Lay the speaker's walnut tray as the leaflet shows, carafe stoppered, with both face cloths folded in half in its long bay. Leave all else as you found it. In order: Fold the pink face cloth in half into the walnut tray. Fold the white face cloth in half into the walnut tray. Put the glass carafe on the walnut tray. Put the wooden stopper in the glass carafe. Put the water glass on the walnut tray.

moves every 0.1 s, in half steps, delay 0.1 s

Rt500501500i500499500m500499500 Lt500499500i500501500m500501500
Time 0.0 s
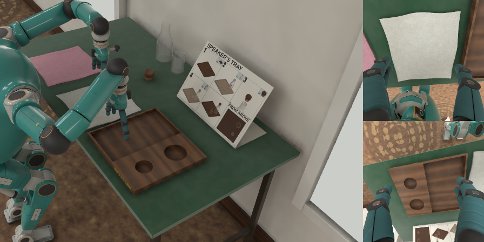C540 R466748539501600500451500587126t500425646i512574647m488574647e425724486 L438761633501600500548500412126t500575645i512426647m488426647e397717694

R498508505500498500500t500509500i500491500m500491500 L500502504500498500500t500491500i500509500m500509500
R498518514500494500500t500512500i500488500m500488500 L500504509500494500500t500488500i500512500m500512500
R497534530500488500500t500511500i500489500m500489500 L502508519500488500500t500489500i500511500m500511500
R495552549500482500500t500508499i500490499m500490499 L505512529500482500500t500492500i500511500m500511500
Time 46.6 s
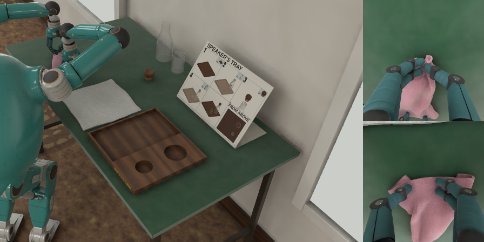C540 R395796679503600502419504441046t500467646i512531647m488530646e455720640 L365793725501600500580499561000t500509643i512495645m488493644e299736692

R503506501i500495500m500495500
hold
Rt500506499i500496499m500497499
R501508502500500500500t500516496i500489497m500490497
Rt500525492i500481495m500483495
Rt500526491i500480495m500481495
Rt500520493i500484496m500484496
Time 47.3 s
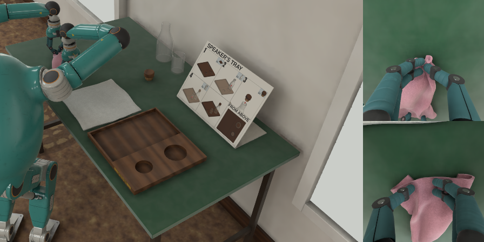C540 R395796679503600502419504441027t500478643i512522645m488522644e455720640 L365793725501600500580499560000t500509643i512495645m488493644e299736692

R500504500t500513496i500488497m500487497
R503504501t500509498i500490498m500490498
Rt500509497i500490497m500490497
Rt500511496i500489496m500489496
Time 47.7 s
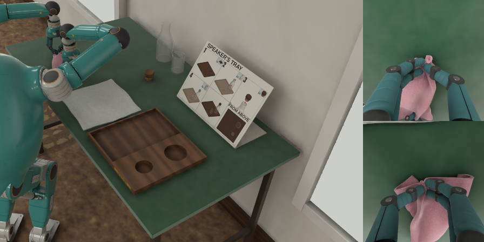C540 R395797679503600502419504441000t500494639i512510643m488510643e455720640 L365793725501600500580499561000t500509643i512495645m488493644e299736692

Ri500488496m500488496
Rt500511495
Rt500512495i500487496m500487496
R501498502i500487495m500487495 L500504500
R501492502t500513494 L500496500
R501482502t500514493i500486494m500486494 L499486498
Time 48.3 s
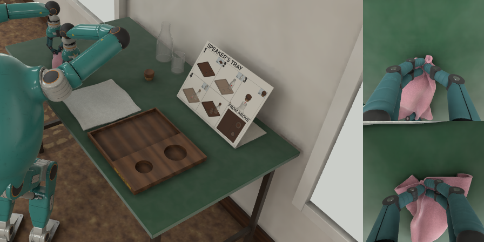C540 R395796679503600502419504441000t500494641i512509644m488509644e455720640 L365792725501600500580499560000t500509643i512495645m488493645e299736692

R500472500 L499474498
R499462498i500486494m500485494 L500464500
R502454499498500501500t500515492 L500456500i500516492m500515493
R500438500i500485493 L500444500
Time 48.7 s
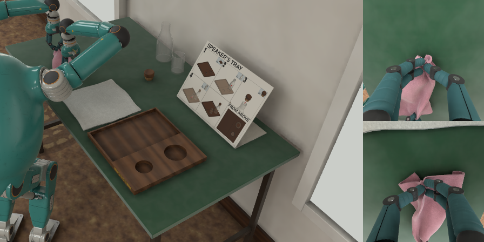C540 R395789679503600502419503441000t500494641i512509645m488509645e456718639 L365786725500600500580500560000t500509643i512495645m488492645e299733692

R500424500499500503500m500485493e503484488 L499432503
R502414499499500503500t500516492 L499422503501502502500
R502412499 L501420502
R499418498498500501500 L500426500498502501500
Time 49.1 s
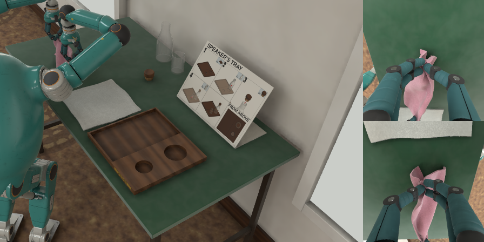C540 R395772679501600501419502441000t500494642i512508645m488509645e456714636 L365771725500600500580500560000t500509643i512495645m488492645e301726690

R499430498i500485493 L498434501
R502444499498500501500t500516491m500484492e495490498 L499448503
R502456499499500503500e496496500 L501460502501502502500
R500470500i500484493 L500474500
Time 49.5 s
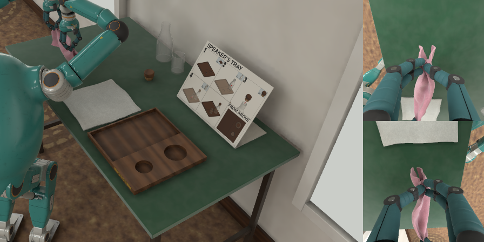C540 R395757679500600500419500441000t500494642i512508645m488509645e455709634 L365757726499600499581501559000t500509643i512495645m488492645e305719687

R500480500 L500484500
L500492500
R500498500
hold
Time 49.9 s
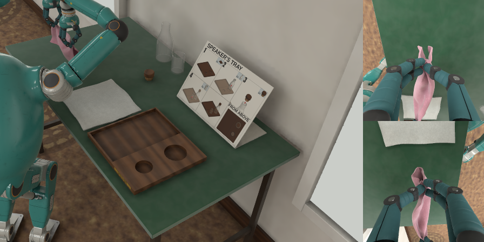C540 R395753679500600500419500441000t500494642i512508645m488509645e454709634 L365754726499600500581501558000t500509643i512495645m488492645e307717685

hold
hold
hold
R505500502500496500500 L499500494500496500500
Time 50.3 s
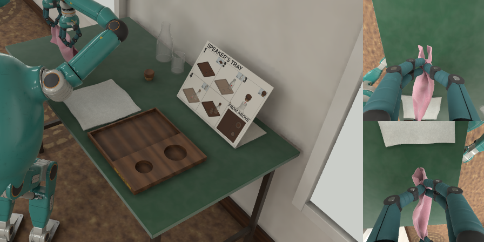C540 R395753679500600500419500441000t500494642i512508645m488509645e454709634 L365754726499600500581501558000t500509643i512495645m488492645e307717685

R513500500500490500500 L498500486500490500500
R524500500500482500500 L497500475499482498500
R532500502500474500500 L495500467499474498500
R539500503500468500500 L495500458500468500500i500516492
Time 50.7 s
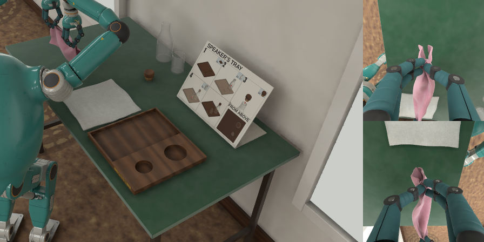C540 R399753679500600500426500433000t500494642i512508645m488509645e456709632 L364754721500600500575501566000t500509643i512495645m488492645e304717686

R541500503500464500500 L495498452500464500500
R544500504500464500500t500517491 L496498449500464500500
R542500504499464498500 L497498448498464501500
R538500506499464498500e515514490 L500500449497462499500
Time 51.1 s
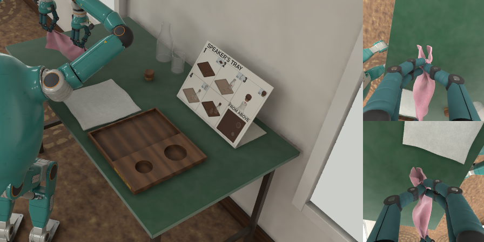C540 R409753680500600500446500416000t500495642i512508645m488508645e460711629 L363754711499600500555500584000t500509643i512496645m488492645e296715687

R537500509500464500500m500483493e515516490 L501500446499462498500t500481490
R536500510500464500500m500483492 L505498445500464500500
R533500509502464499500 L508498443498464501500
R531500510502464499500t500517490i500485493 L508498443498462501500i500516492
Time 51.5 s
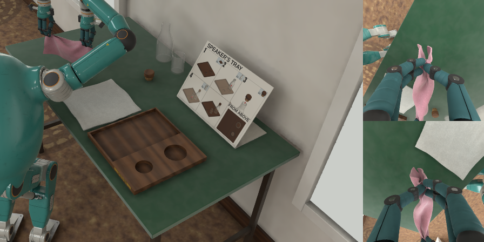C540 R416753681500600499471499404000t500495642i512507645m488508645e463714627 L364754699500600500529500596000t500508643i512496645m488492645e293713687

R528500513500464500500 L510500442500462500500
R524500513500464500500t500517490m500482492 L514498440500464500500e504478489
R521500512500464500500 L516498441499464498500t500481489m500516492e509474487
R519500513502464499500 L520498440500462500500
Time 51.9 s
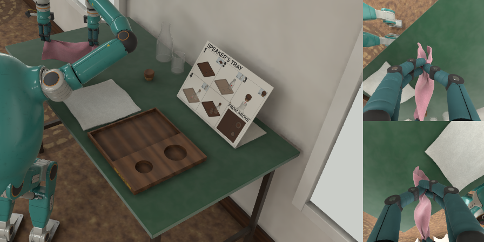C540 R422753684500600500498500400000t500495642i512499642m488508645e464715625 L366753686500600500502500600000t500508643i512496645m488492645e293709685

R518500514502464499500 L523500441498462501500
R515500513500462500500 L527500441499464498500
R510500513500464500500 L528500442500464500500
R508498512500466500500e499506507 L528498442500464500500
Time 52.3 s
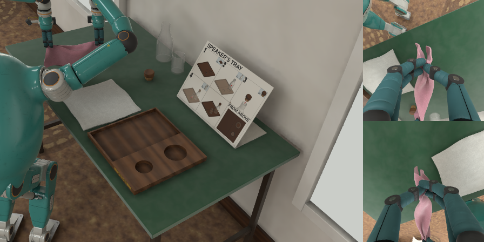C540 R426753687500600500527500404000t500495642i512499642m488508645e464715626 L372753672500600500474500596000t500508643i512496645m488492645e298704682

R507498510500466500500e500510509 L530498446500466500500
R507500510500468500500e498504505 L528500451500468500500
R504500509502472499500 L526500457500472500500
R502500508502478499500 L522498463499478498500
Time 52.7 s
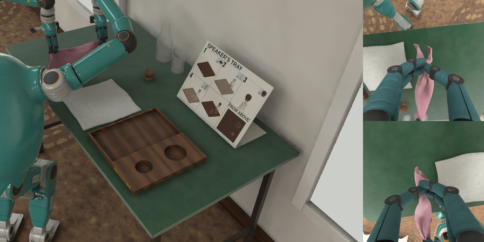C540 R428753689500600500550500413000t500495642i512499642m488508645e464717627 L378753661500600501450499587000t500508643i512496645m488492645e305700677

R503500505500482500500 L517498470499480498500
R502500504500486500500 L512500479500486500500
R501500502500492500500 L507500488500492500500
R501500502500496500500 L504500494
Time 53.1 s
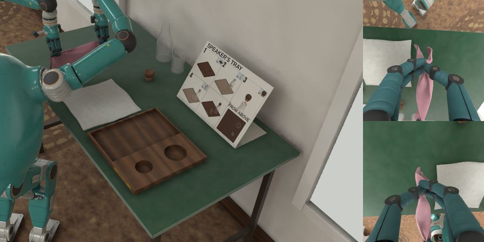C540 R428753690500600500560500420000t500495642i512499642m488508645e463716628 L381753655500600501440499580000t500508643i512496645m488492645e309697673

hold
hold
hold
B499499500
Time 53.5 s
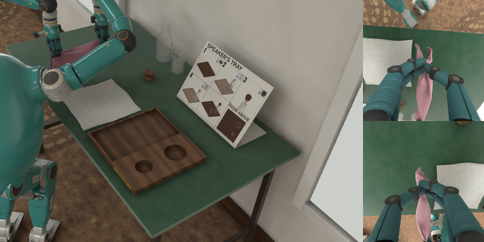C540 R428753690500600500561500421000t500495642i512499642m488508645e463716628 L382753654500600500439500579000t500508643i512496645m488492645e310697673

B497496500
B493492500
B488488500
B484484500
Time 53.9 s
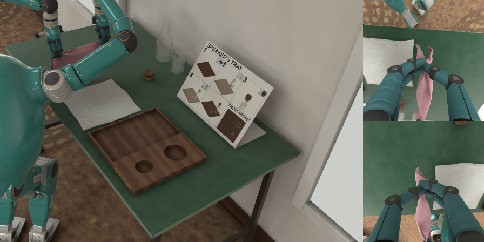C540 R430753688500600500561500421000t500495642i512499642m488508645e465716626 L384753652500600500439500579000t500508643i512496645m488492645e311697672

B480480500
B477476500
B474472501
B471470501
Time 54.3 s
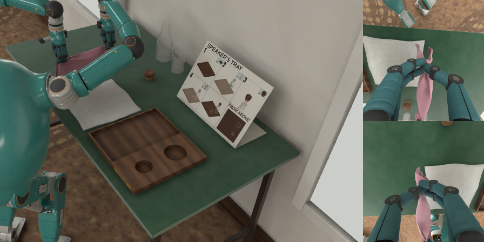C540 R438753678500600500561500421000t500495642i512499642m488508645e472716617 L392753642500600500439500579000t500508643i512496645m488492645e319697662

B469468500
B468466500
B466464500
B465463501
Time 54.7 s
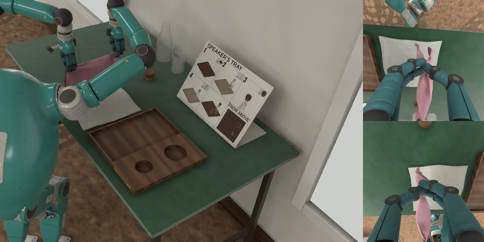C540 R451753662500600500561500421000t500495642i512499642m488508645e484716602 L404753626500600500439500579000t500508643i512496645m488492645e331697647

B464463501
B464463500
B465464500
B467465500
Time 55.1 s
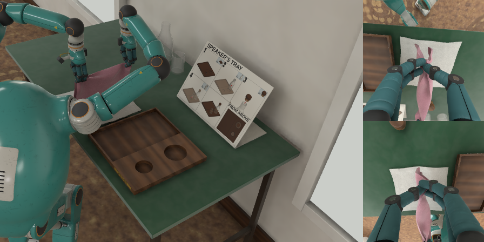C540 R465753644500600500561500421000t500495642i512499642m488508645e499716584 L419753608500600501439500579000t500508643i512496645m488492645e345697629

B468466501
B470468501
B473471500
B476475500
